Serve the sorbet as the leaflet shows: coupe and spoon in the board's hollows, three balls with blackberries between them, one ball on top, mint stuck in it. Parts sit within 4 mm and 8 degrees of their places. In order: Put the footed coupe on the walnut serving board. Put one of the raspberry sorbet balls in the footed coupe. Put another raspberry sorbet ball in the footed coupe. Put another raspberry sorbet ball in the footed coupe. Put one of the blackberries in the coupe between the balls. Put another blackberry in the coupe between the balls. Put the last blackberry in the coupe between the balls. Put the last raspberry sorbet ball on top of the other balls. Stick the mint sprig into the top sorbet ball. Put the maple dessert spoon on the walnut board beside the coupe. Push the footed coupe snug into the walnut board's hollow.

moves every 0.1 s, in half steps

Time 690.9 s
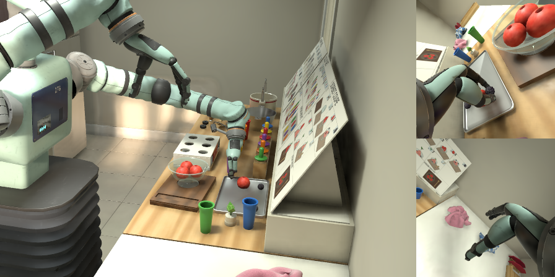C521 R480557455500600500598500482081t513490603i518589604m503590605e400547423 L524661594500600500500500600008t512475604i513446606m506463558e460607642

L453424494500508500500
L430430493500510502500e474462550
L410440492498514502500e469460553
L400446489498516502500
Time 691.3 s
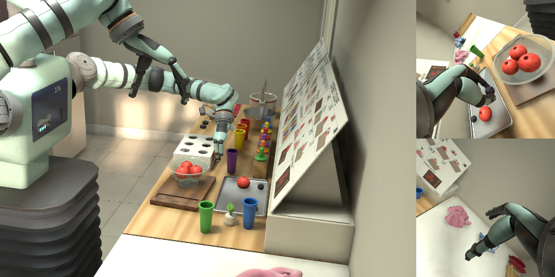C521 R480557455500600501598500482081t513490603i518589604m503590605e400547423 L510646592501600500508500600008t512475604i513446606m506463558e453598654

L397450488498516502500
L395458488498516502500
L397468488501518504500
L414498489501514504500
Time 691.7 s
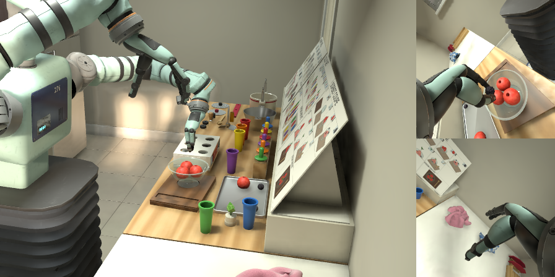C521 R480557455500600501598500482081t513490603i518589604m503590605e401547423 L488637589501600501520499598008t512475604i513446606m506463558e445591663

L434530493498510502500
L463544497498506502500
L488544500
L498528500
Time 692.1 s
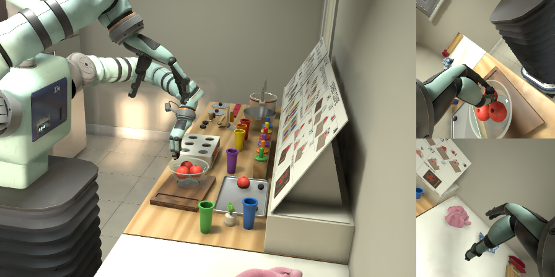C521 R480557455500600500598500482081t513490603i518589604m503590605e401547423 L480646588500600500524500597008t512475604i513446606m506463558e442594665

L498508500
hold
hold
hold
